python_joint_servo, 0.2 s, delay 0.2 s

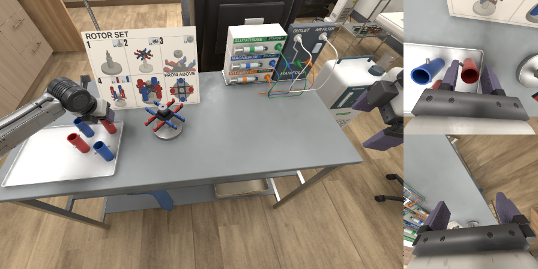R joints -26 127 31 109 -59 78 -41, 454 -363 291, 1 1 -100, -96 27 -1, 94. L joints 82 48 -86 81 73 -70 35, 663 346 90, 36 0 -93, 1 -100 0, 47. Torso joints 298. Base. Camera 232 -2 586, 57 -1 -82, -2 -100 0
right.servo_j([-0.454, 2.222, 0.532, 1.901, -1.024, 1.360, -0.709])
right.gripper.move(0.094)
left.servo_j([1.432, 0.843, -1.505, 1.411, 1.276, -1.217, 0.617])
left.gripper.move(0.047)
torso.move(0.298)
base.move(0.000, 0.000, 0.000)

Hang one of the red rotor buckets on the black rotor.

left.gripper.move(0.028)
